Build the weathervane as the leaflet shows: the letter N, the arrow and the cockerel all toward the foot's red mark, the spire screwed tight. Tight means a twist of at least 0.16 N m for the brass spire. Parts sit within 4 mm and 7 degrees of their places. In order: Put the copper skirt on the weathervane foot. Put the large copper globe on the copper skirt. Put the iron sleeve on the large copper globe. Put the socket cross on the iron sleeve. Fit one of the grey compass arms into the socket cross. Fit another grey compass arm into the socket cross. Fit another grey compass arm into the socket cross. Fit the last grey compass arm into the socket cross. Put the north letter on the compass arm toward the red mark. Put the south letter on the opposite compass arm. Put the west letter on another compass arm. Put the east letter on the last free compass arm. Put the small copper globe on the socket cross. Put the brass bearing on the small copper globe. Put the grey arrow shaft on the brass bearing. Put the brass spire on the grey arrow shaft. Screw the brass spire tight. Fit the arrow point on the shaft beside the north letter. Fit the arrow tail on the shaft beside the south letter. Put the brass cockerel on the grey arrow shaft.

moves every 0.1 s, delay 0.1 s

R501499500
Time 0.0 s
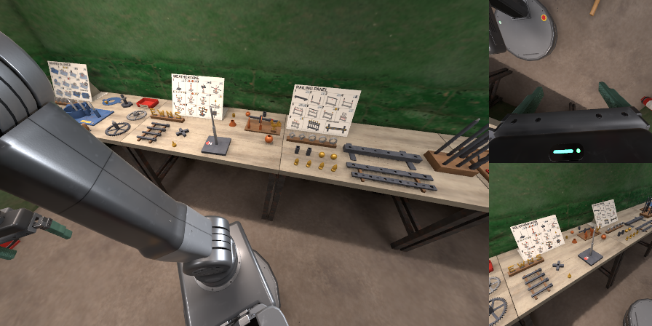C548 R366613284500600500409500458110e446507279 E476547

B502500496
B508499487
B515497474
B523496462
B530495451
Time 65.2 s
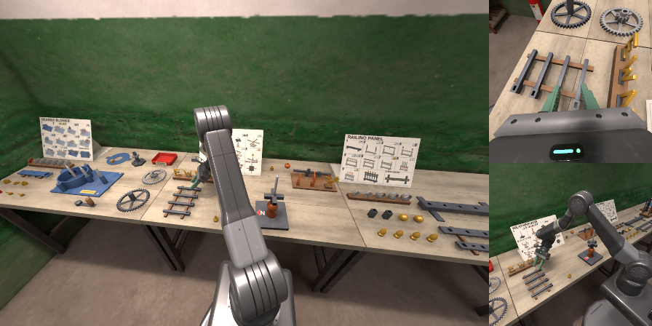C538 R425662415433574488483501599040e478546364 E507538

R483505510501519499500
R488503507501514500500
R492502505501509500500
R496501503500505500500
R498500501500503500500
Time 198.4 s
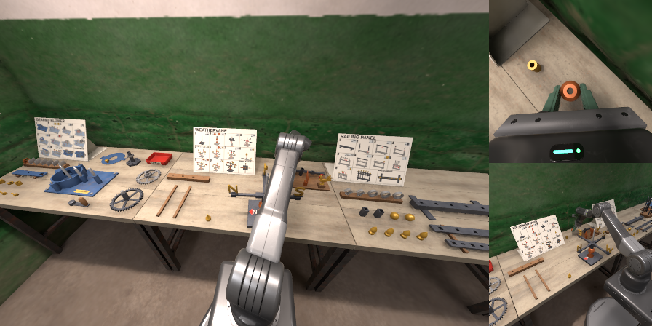C538 R564666473464586535570500571037e543574379 E507538

R486469451500497500500
R485469451499497500500
R485469451499497500500
R485469451499497500500
R485469450499497500500
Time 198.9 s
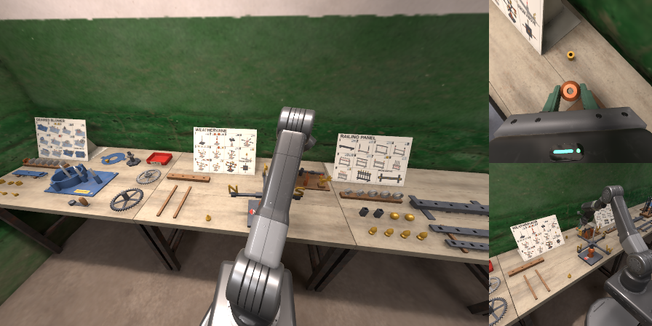C538 R557650448463587534567500575037e539545363 E507538

R485469451499497500500
R485469451499497500500
R485469451499497501500
R485469451500497501500
R486469451500497500500
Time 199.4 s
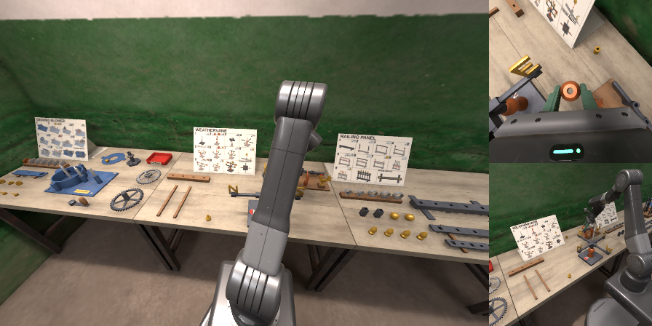C538 R550635424461587531563500578037e532524341 E507538

R485469451499497500500
R485469451499497500500
R486469451499497500500
R486469451499497501500
R486471454
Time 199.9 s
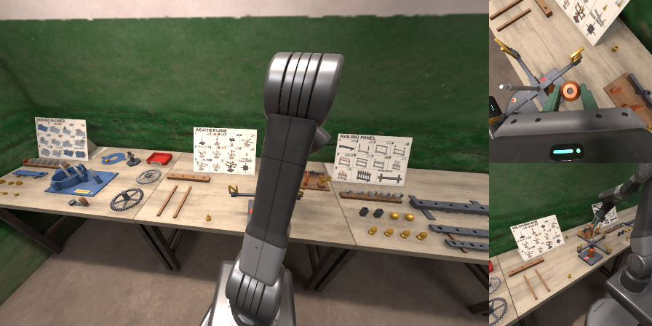C538 R542617395460587529559500581037e522511315 E507538

R487473457500498500500
R489477464500497500500
R490481472
R490489486
R490495497499499500500
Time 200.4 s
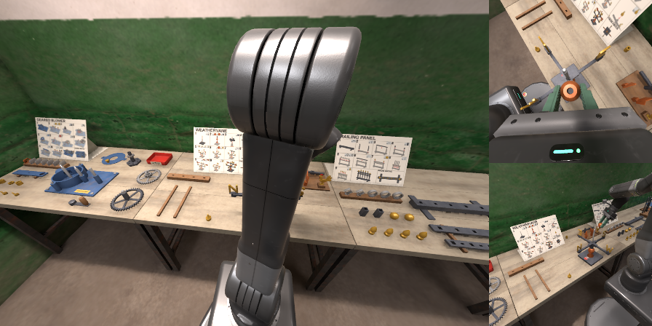C538 R536603374458586528556500583037e512506292 E507538

R493498502
R496499502
hold
hold
hold
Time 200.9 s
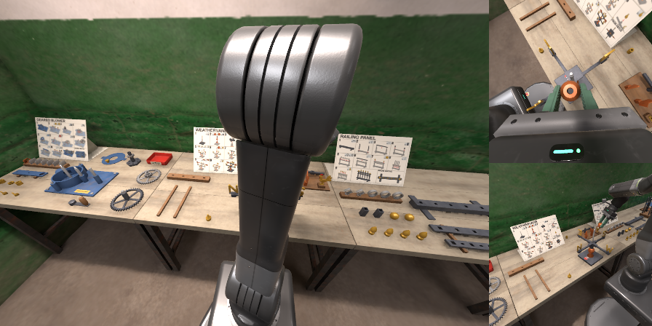C538 R532602373458587527555501583037e511505290 E507538

hold
hold
R500500501
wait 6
R499500501
R496500502
R492500505
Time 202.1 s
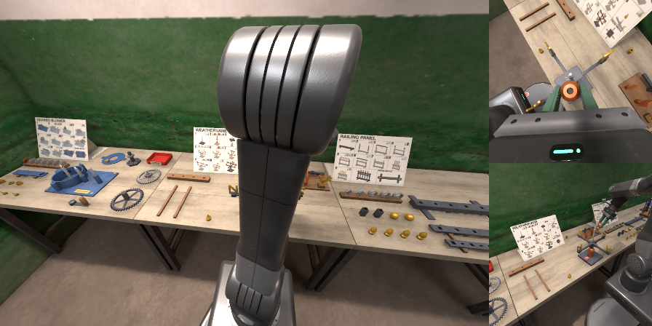C538 R532602374458587527555501583037e511506291 E507538

R489500508
R487501509501500499500
R487502509
R489503507
R493506505
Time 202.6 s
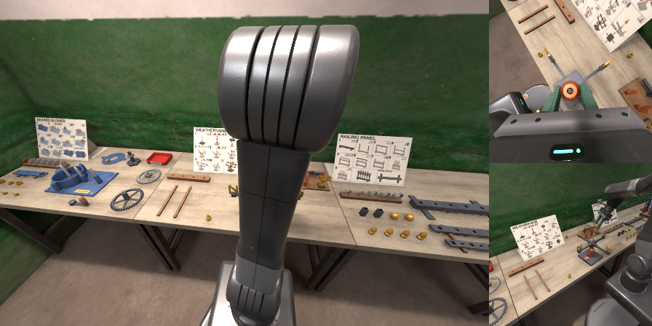C538 R526603378459587527555500583037e511506291 E507538

R497508502
R499508500
R500506499
R500504499
R500502500
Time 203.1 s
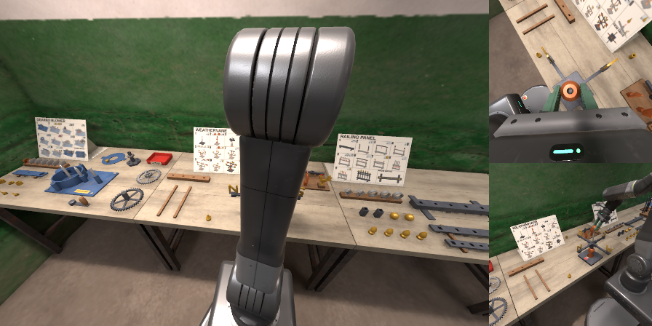C538 R525607379459587527555500583037e511506294 E507538

R499501501
R499501500
R499500498
R500500498
R501500498
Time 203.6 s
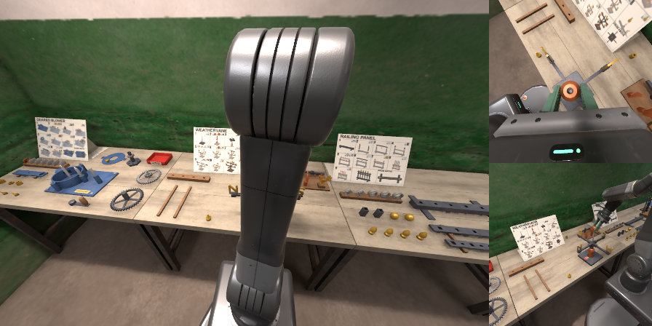C538 R524608379459587527555500583037e511506294 E507538

R501500499
R501500500
R501500501
hold
R500500501
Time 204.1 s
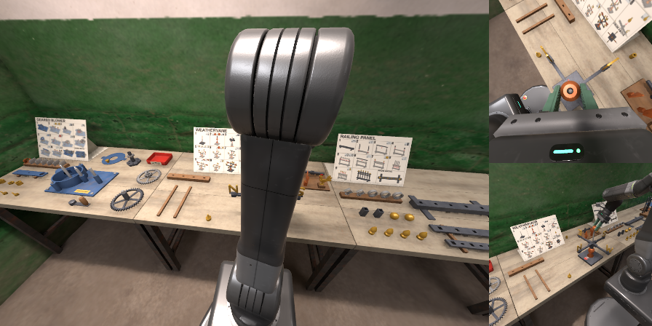C538 R525608379458587527555500583037e512506294 E507538

R499500501
R499501500
R500502499
R500502499
hold
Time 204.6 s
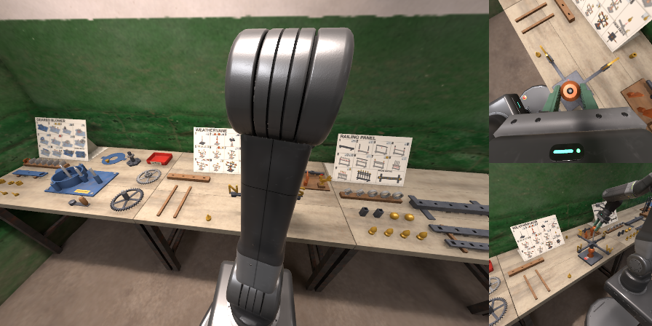C538 R525609379459587527555500583037e512506295 E507538

hold
hold
R500502499
R500506500
R500513500
R500519500
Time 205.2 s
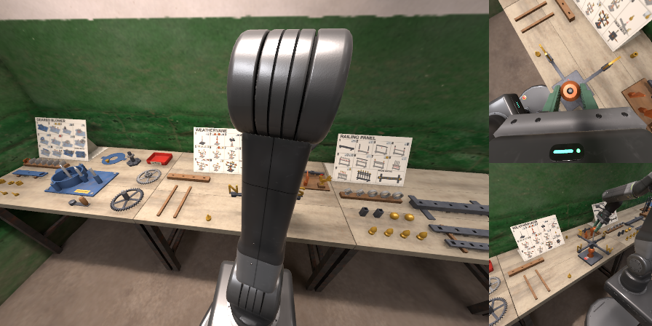C538 R525611379459587527555500583037e512506296 E507538

R500523499
R500526499
R500528500
R500528500
R500527499
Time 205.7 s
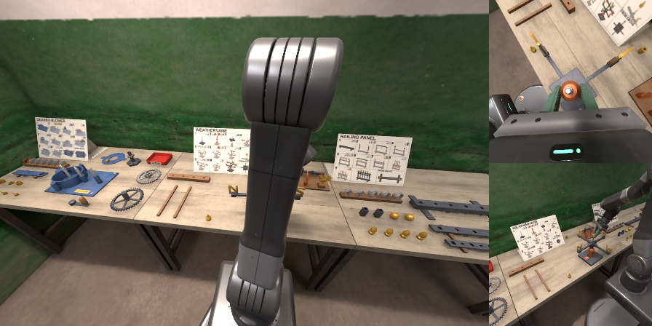C538 R525625379459587527555500583037e515507305 E507538

R500524499
R500519499
R500514499
R500509500
R500504500
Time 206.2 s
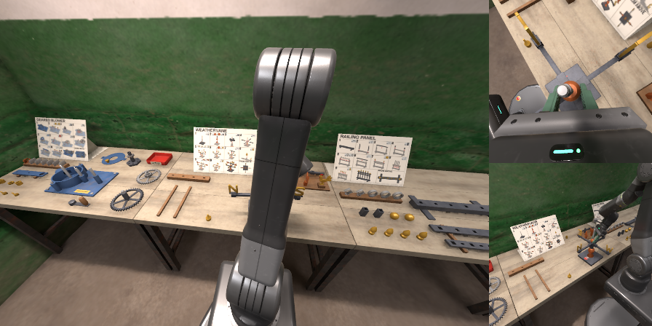C538 R525636379459587527555500583037e519510315 E507538

hold
hold
R500500499500500500520
hold
hold
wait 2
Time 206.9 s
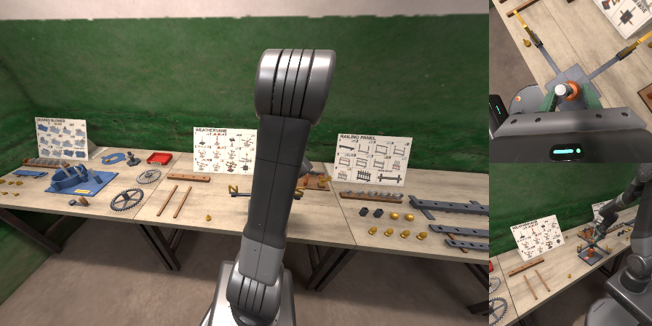C538 R525637379458587527555500583057e519510316 E507538

hold
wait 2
R501496499
R503491497
R506483495
R508474493500500500494
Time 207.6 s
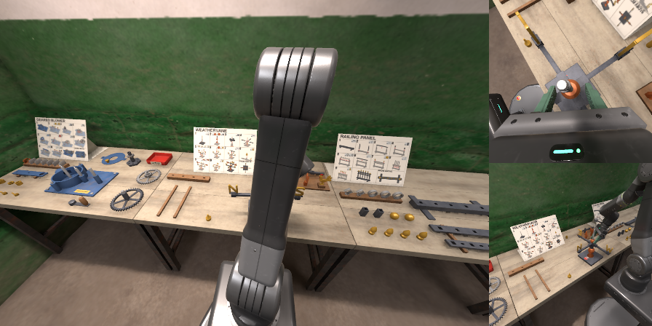C538 R526634378458587527555500583057e519510314 E507538

R506462492
R503452492500499500500
R501449497
R501452504500499500500
R502464517
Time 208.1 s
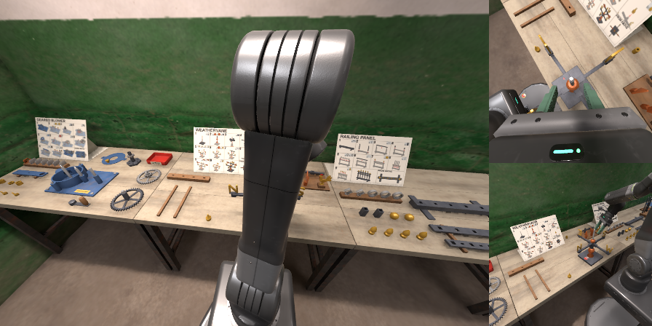C538 R529611376459587527555500584051e513506297 E507538

R503476531500499500500
R506488545499499500500
R507496554
R507500558500499500500
R507500559
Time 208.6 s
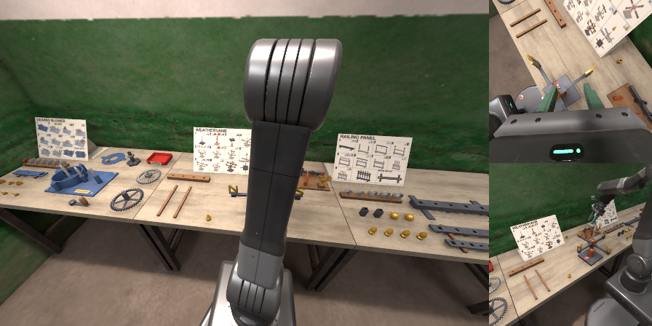C538 R531602398458587526553501585051e516508306 E507538

R507500558
R507501557
R507506554501499499500
R506512551
R505519546
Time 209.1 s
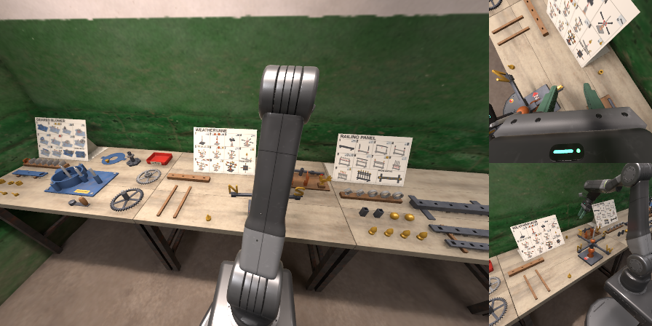C538 R535604429459588525552500586051e522517332 E507538

R505527540500500500500
R504536534
R503544531501499500500
R503549528
R503551526
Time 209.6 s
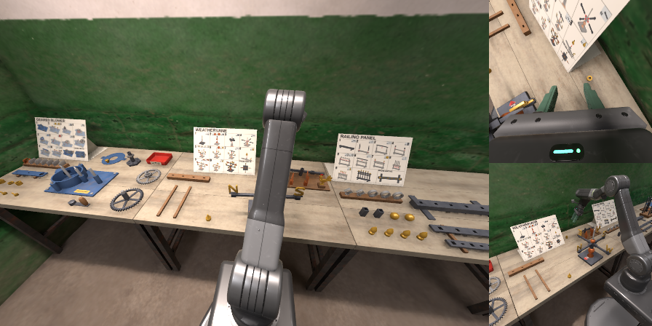C538 R537623449459588524551501586051e526533354 E507538

R503552524501500499500
R503552524
R502549524500499500500
R502545522
R502539518
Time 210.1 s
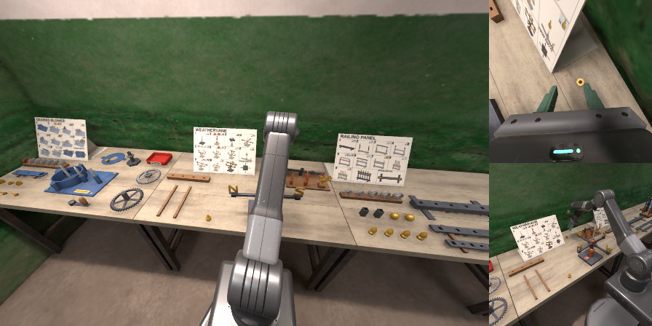C538 R539648462459588523550501587051e530553372 E507538

R502531514501500499500
R501522510
R501515507
R501508504
R500504501
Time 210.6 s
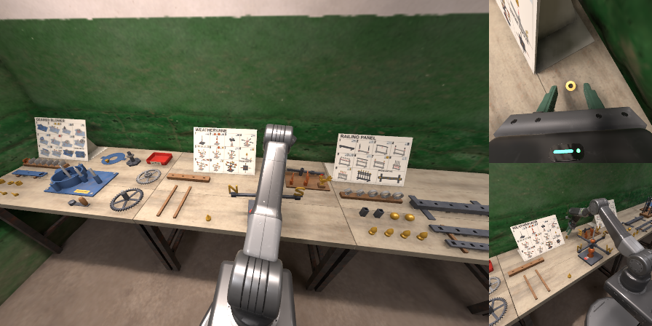C538 R540665470459588523549500587051e531568380 E507538

hold
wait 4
R500498499
hold
hold
hold
